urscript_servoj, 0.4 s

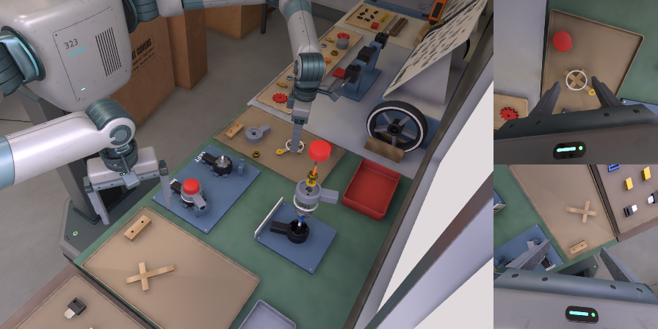R joints 106 51 -101 125 -81 86 -70, 488 -239 948, 0 0 -100, -60 -80 0, 128. L joints 98 45 -109 97 94 -76 71, 629 290 845, 0 0 -100, 35 -94 0, 79. Torso joints 635. Base. Camera 941 -518 1642, -35 58 -74, 83 55 4
servoj([1.8562, 0.8869, -1.7546, 2.1892, -1.4080, 1.4981, -1.2196]) # right
rq_move(0) # right
servoj([1.7080, 0.7914, -1.8985, 1.6975, 1.6363, -1.3285, 1.2368]) # left
rq_move(98) # left
set_torso([0.635])
set_base([0.000, 0.000, 0.0000])

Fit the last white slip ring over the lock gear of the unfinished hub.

servoj([1.6870, 0.7836, -1.9016, 1.6879, 1.6233, -1.3127, 1.2382]) # left
rq_move(114) # left
set_base([0.000, 0.000, 0.0002])
